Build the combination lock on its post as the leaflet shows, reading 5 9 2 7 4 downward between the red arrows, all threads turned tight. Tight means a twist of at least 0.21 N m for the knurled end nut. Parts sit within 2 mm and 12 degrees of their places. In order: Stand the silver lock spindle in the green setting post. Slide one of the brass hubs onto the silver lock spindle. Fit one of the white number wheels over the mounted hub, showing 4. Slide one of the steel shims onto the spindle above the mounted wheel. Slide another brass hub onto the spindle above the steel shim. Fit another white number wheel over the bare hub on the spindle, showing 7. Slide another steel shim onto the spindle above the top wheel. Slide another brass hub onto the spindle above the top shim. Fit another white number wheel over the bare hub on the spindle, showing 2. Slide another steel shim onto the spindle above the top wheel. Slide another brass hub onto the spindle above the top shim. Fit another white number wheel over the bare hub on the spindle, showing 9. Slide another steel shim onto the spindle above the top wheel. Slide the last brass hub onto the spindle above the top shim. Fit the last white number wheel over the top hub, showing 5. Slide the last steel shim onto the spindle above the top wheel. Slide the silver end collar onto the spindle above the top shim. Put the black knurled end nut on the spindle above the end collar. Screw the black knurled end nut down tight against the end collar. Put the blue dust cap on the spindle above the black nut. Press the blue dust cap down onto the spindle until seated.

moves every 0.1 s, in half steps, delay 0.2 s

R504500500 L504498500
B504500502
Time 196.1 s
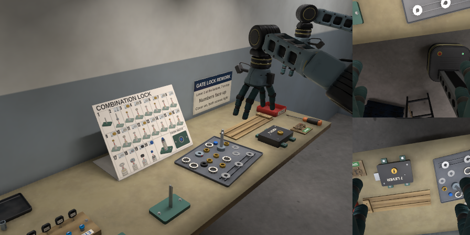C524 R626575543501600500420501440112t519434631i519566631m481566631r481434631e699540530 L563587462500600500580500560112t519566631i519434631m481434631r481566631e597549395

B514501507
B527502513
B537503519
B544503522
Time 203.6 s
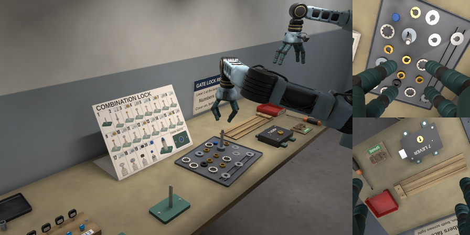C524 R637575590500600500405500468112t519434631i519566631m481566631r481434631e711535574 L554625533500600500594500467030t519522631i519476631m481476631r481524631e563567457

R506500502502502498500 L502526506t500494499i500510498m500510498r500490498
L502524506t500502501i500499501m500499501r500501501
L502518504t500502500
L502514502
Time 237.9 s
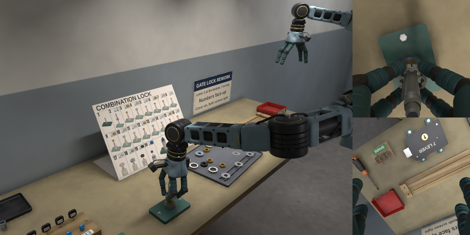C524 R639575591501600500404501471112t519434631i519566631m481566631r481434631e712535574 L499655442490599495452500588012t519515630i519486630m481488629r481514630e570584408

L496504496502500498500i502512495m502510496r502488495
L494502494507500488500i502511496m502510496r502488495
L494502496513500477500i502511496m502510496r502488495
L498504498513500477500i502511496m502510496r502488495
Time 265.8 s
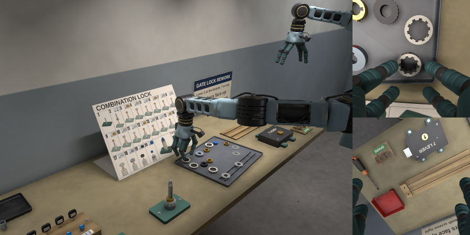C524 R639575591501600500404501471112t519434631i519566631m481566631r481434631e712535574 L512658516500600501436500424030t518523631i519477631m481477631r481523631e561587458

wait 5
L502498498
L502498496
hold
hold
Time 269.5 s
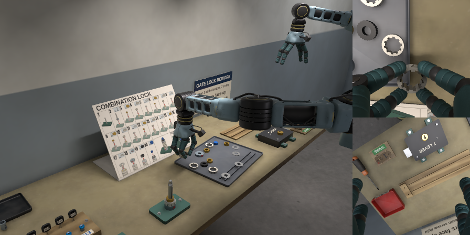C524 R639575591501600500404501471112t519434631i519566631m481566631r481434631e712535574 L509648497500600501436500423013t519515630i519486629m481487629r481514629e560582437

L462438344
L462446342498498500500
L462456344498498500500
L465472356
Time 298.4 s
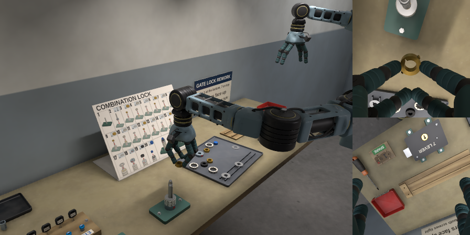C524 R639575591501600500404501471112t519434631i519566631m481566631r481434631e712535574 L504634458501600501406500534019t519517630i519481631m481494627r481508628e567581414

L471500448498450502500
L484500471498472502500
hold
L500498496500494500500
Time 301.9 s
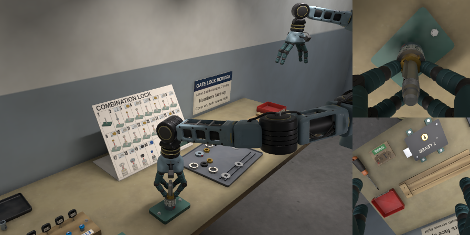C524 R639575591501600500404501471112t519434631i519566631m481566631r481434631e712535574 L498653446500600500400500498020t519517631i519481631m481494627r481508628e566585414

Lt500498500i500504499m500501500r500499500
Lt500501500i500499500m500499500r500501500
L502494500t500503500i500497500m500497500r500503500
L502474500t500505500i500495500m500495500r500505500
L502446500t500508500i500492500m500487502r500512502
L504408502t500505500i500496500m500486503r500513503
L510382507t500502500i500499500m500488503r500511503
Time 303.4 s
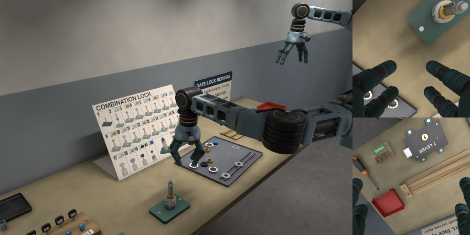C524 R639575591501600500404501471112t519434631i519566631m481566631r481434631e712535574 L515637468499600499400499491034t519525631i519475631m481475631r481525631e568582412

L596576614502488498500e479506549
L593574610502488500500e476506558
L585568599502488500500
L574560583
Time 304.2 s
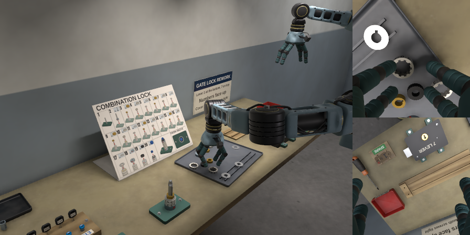C524 R639575591501600500404501471112t519434631i519566631m481566631r481434631e712535574 L539657498500600500402500480034t519525631i519475631m481475631r481525631e562585426

hold
hold
hold
L503514492
L505530486
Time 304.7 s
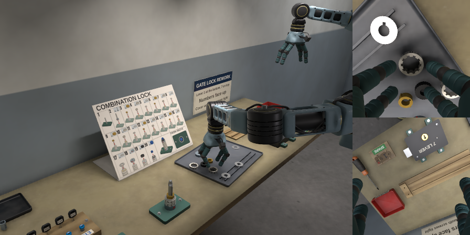C524 R639575591501600500404501471112t519434631i519566631m481566631r481434631e712535574 L540658499500600500402500480034t519525631i519475631m481475631r481525631e562585427

L505540484
L503538488
L504526494
hold
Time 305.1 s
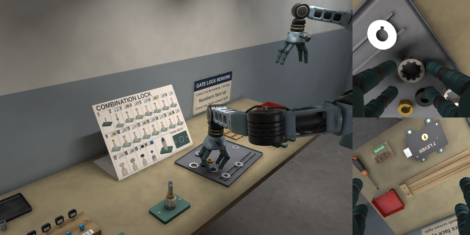C524 R639575591501600500404501471112t519434631i519566631m481566631r481434631e712535574 L540662497500600500402500480034t519525631i519475631m481475631r481525631e562587427

hold
hold
hold
Lt500489500i500511500m500512500r500488500
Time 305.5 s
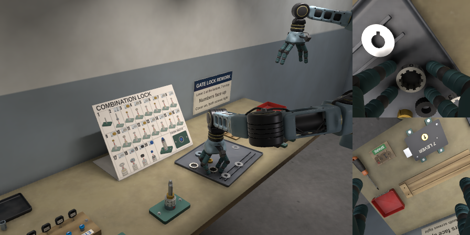C524 R639575591501600500404501471112t519434631i519566631m481566631r481434631e712535574 L540665497500600500402500480034t519525631i519475631m481475631r481525631e562587427

hold
L502502500500500500500t500494500i500505500m500505500r500494500
Lt500496499i500507498m500506498r500488497
Lt500494497i500511496m500511496r500483494
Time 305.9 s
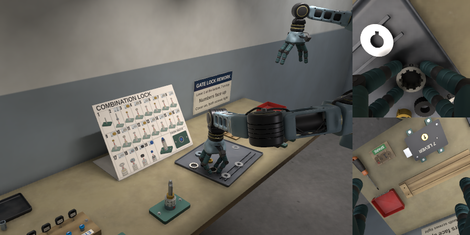C524 R639575591501600500404501471112t519434631i519566631m481566631r481434631e712535574 L540664497499600501402500480018t519517631i519483631m481484631r481522632e562587426

Lt500491496i500514494m500514494r500480493
Li500511496m500512495r500489496
Lm500510496r500492497
L502488498
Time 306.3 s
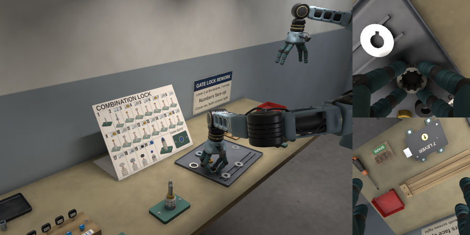C524 R639575591501600500404501471112t519434631i519566631m481566631r481434631e712535574 L540665497500600500402500480012t519515630i519487630m481488629r481514630e562587427

L502466498
L491440485500506500500
L473418462500516500500
L452414435500526500500
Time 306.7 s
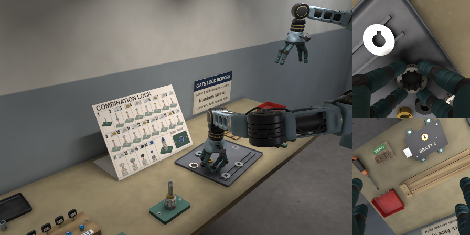C524 R639575591501600500404501471112t519434631i519566631m481566631r481434631e712535574 L540661496500600500402500481012t519515630i519486630m481488629r481514630e562586425

L434418412500536500500
L421426397498542500500
L417430387498546500500
L412432385498548500500
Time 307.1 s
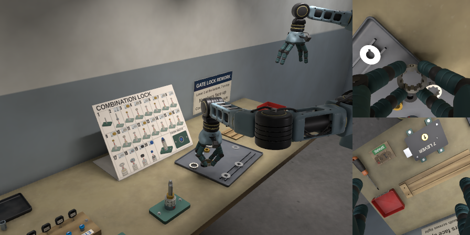C524 R639575591501600500404501471112t519434631i519566631m481566631r481434631e712535574 L529647482500600501400500501012t519515630i519486630m481488629r481514630e566584416

L412432383498550500500
L412438383500548500500
L412448381500544502500
L417464387498536502500
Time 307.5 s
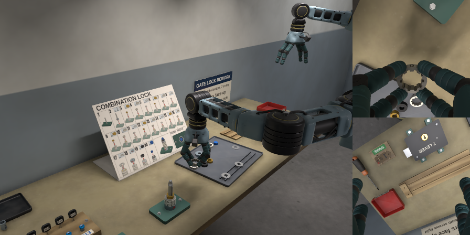C524 R639575591501600500404501471112t519434631i519566631m481566631r481434631e712535574 L514636464501600501404500527012t519515630i519486630m481488629r481514630e569582410

L425482397498528502500
L439494418498520502500
L456500439498514502500i500511496r500493498
L471502462
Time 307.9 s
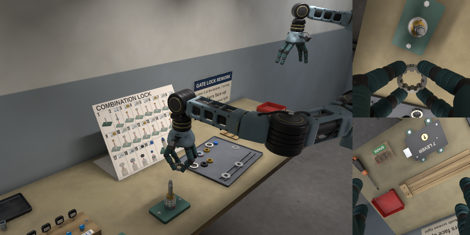C524 R639575591501600500404501471112t519434631i519566631m481566631r481434631e712535574 L503633448501600501409500542012t519515630i519486630m481488629r481514630e569582410

hold
hold
hold
hold
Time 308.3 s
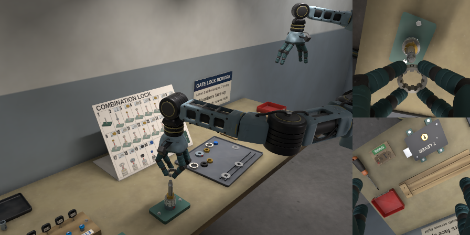C524 R639575591501600500404501471112t519434631i519566631m481566631r481434631e712535574 L500634445500600500410500544011t519515630i519487630m481488629r481515630e568582410

Li501509496r501490497
hold
L501502490502502500500
L496510474504506502500
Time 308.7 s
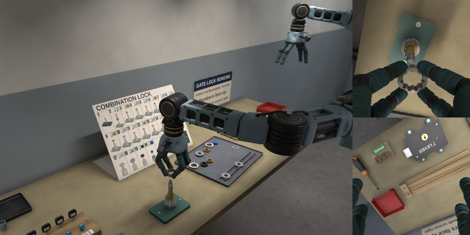C524 R639575591501600500404501471112t519434631i519566631m481566631r481434631e712535574 L500634445500600500410500544010t519514629i519488629m481488629r481516631e568582410

L494520468506508502500
L494530474508506499500
L497540486512504497500
L499550492514502495500
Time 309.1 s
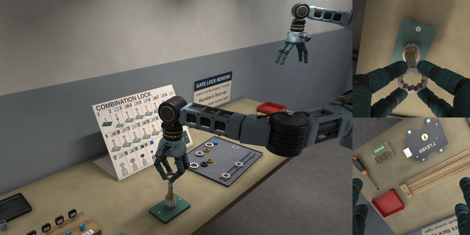C524 R639575591501600500404501471112t519434631i519566631m481566631r481434631e712535574 L498637441500600503412498547010t519514629i519488629m481488630r481516631e569583409

L500554494516500493500
L502552494514500493500
L502542494512500495500
L502532496508500497500
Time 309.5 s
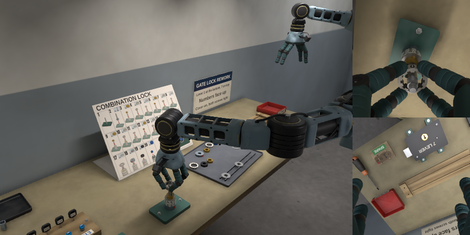C524 R639575591501600500404501471112t519434631i519566631m481566631r481434631e712535574 L498645440504599511412498547010t519514629i519488629m481488630r481516631e569584410

L502522498506500500500i501509496m501509496r501490496
L502514500
L504508502502500500500
L504504506
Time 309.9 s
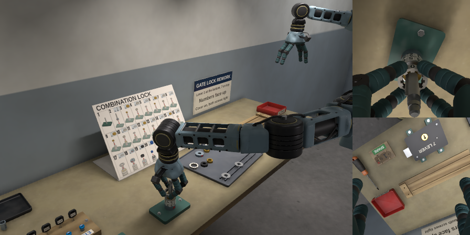C524 R639575591501600500404501471112t519434631i519566631m481566631r481434631e712535574 L498650440505599515412497547010t519514629i519488629m481488630r481515631e568585410

L507502508492500503500
L509502507479500509500
L506504506475500514500t499494498i501509496m501509496r501490496
L504504504481500511500i501509496m501509496r501490496
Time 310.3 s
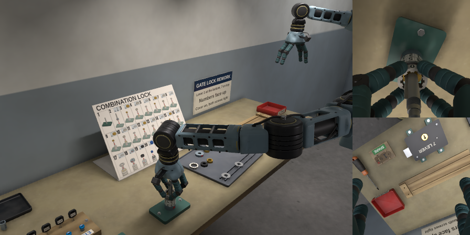C524 R639575591501600500404501471112t519434631i519566631m481566631r481434631e712535574 L498651441504599511412498547010t519514629i519488629m481488630r481515631e569585410

L504502500i501509496m501509496r501490496
Li501509497m501509497r501490497
Li501509497m501509497r501490497
Li501510496m501509497r501491497
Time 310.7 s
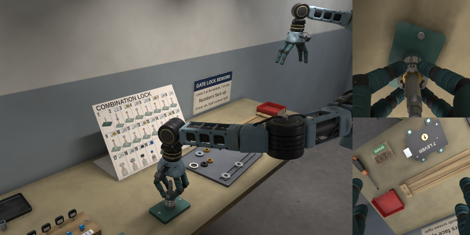C524 R639575591501600500404501471112t519434631i519566631m481566631r481434631e712535574 L498652441499600503412498547011t519515630i519487629m481488629r481515631e569585409

L502498500i501510495m501509496r501491496
Li501510495m501509496r501491496
Li501510496m501509496r501491497
L502500500i501510496m501509496r502491496
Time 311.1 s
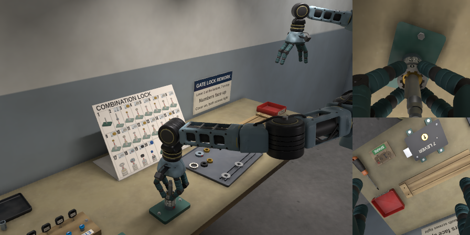C524 R639575591501600500404501471112t519434631i519566631m481566631r481434631e712535574 L498652441499600503412498547011t519515630i519487629m481488630r481515631e569585410

L504504500i501510496m501509496r502491496
L504506500i501510496m502509496r502491496
Li502510496m502509496r502491497
Li502510496m502509496r502491497
L502500500i502510496m502509497r502491497
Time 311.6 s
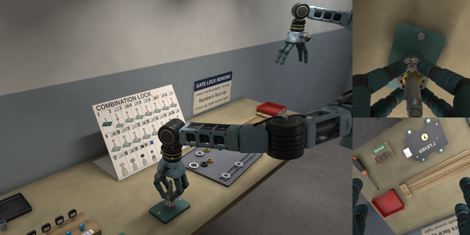C524 R639575591501600500404501471112t519434631i519566631m481566631r481434631e712535574 L498653441499600503412498547011t519515630i519487629m481488629r481515630e569585410

Li502510496m502509497r502491497
Li502510496m502509497r502491497
Li502510496m502509496r502491497
Lt499496499i502507498m502506498r502494498
Lt499507503i501493504m501492504r501508504
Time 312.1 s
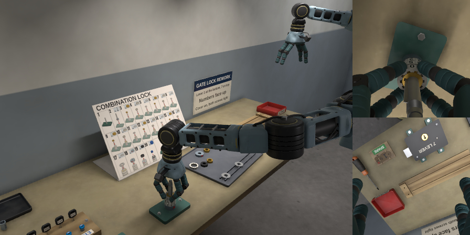C524 R639575591501600500404501471112t519434631i519566631m481566631r481434631e712535574 L498653441499600503412498547011t519515630i519487629m481488630r481515630e569585410

Lt499528506i501470507m501474506r501524505
L504500500t500539504i500462505m500456503r500543502
Lt500536499i500460499m500458498r500543497
Lt500524496i500470495m500471496
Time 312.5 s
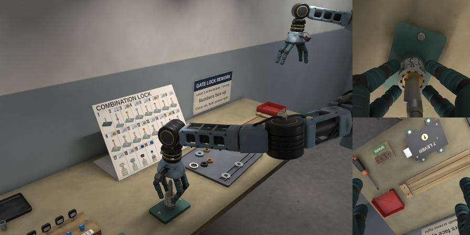C524 R639575591501600500404501471112t519434631i519566631m481566631r481434631e712535574 L498653441499600503412498547058t518539636i519465636m481466636r481536636e569585410

Lt500515496i500481495m500483496
Lm500491498
hold
L502484500t500489500i500511500m500511500r500488500
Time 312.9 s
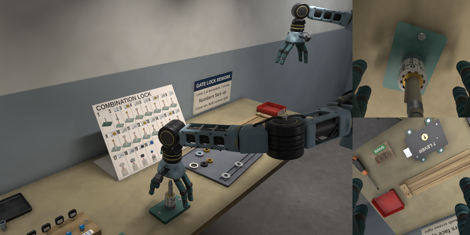C524 R639575591501600500404501471112t519434631i519566631m481566631r481434631e712535574 L499653441499600503412498547112t518566631i519435631m481435631r481565631e569585410

L502460500i500512500m500512500
L504424500t500489500i500511500m500511500r500488500
L506388504500502500500t500490499i500510499m500510499r500489499
L523382521500520500500t500489498i500511498m500510499r500489496
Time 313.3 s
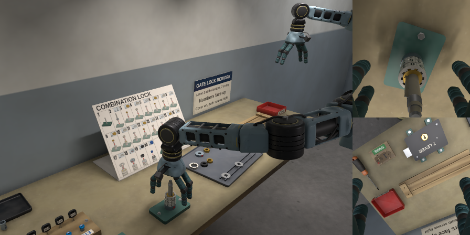C524 R639575591501600500404501471112t519434631i519566631m481566631r481434631e712535574 L498648441499600503412498547092t518554632i519446632m481446632r481553631e569585409

L553402547500550500500t500489493i500511494m500510495r500488491
L583442573498576500500t500485485i500513486m500512487r500483483
L604482593498590500500t500485483i500516483m500517482r500485484
L617514603498592498500t500488486i500513485m500514484r500488487
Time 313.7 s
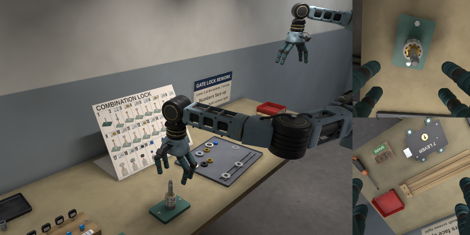C524 R639575591501600500404501471112t519434631i519566631m481566631r481434631e712535574 L504633447499600503423497564063t518538624i519460626m481459627r481538623e571582406

L621536606498588498500t500494494i500510490m500510489r500495495
L623548608500584498500t500497497i500503496m500504496r500497497
L623556608500582498500t500498498i500502497m500502497r500498497
L623558608502580498500t500498499i500502500m500502500r500498499
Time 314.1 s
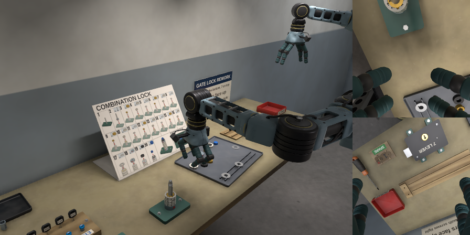C524 R639575591501600500404501471112t519434631i519566631m481566631r481434631e712535574 L522637463499600501462499593037t518527611i519473611m481473611r481527612e572583404

L623560606500578498500t500497499i500505498m500506498r500495498
L623560606500578498500t500499499i500502499m500502499r500498499e469510548
L623560606500578498500t500498499i500504498m500504498r500496498e466510560
L621558606502578498500t500502500i500498500m500498500r500502500e465512572
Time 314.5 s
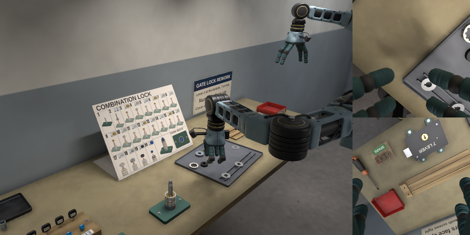C524 R639575591501600500404501471112t519434631i519566631m481566631r481434631e712535574 L541646480500600500504500600031t518524610i519477610m481477610r481523610e569585409

L621558604502578498500e464514587
L613556599502572500500e468520588
L602552586502560500500e474520586
L581542567502546500500m500499500
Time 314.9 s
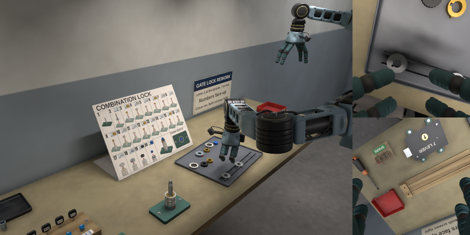C524 R639575591501600500404501471112t519434631i519566631m481566631r481434631e712535574 L558655496500600500544500590034t518525609i519475610m481475610r481525609e564587421

L559532546502530500500
L538522528
L521512515500508498500
hold
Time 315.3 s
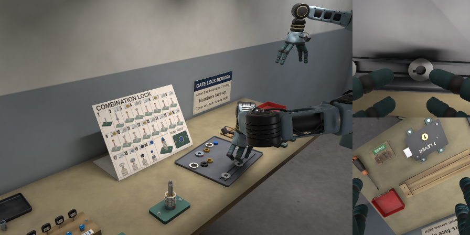C524 R639575591501600500404501471112t519434631i519566631m481566631r481434631e712535574 L569661505500600500562500579034t518525610i519475610m481475610r481525610e561589431

L504500502
hold
hold
hold
hold
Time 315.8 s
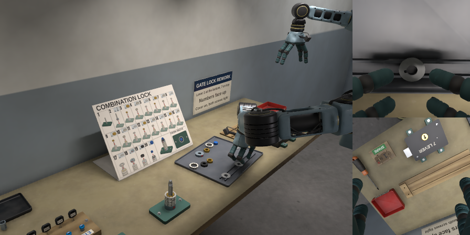C524 R639575591501600500404501471112t519434631i519566631m481566631r481434631e712535574 L570662506501600500563500578034t518525610i519475610m481475610r481525610e561590432

L500500498
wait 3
L496514504
L495530508
L495540508
L496538506
